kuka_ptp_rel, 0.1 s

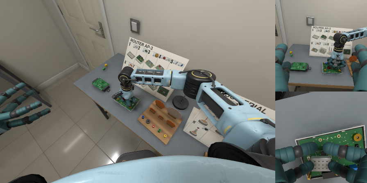R joints 71 13 -92 78 -98 78 -149, 447 18 890, -12 11 -99, 83 56 -4, 6, tips 19 -12 107, 19 10 105, -19 19 109, -19 -19 109. L joints -27 16 60 140 -64 77 -134, 339 303 1181, 71 -70 -7, -70 -71 7, 112, tips 19 66 131, 19 -66 131, -19 -66 131, -19 66 131. Torso joints 765. Base. Camera 124 -9 1455, 57 -8 -81, -14 -99 0

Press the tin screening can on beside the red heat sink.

R: PTP_REL {A1 -0.09, A2 0.13, A3 -0.04, A4 0.23, A5 -0.21, A6 -0.41, A7 -0.52}
R: GRIP(5.8)
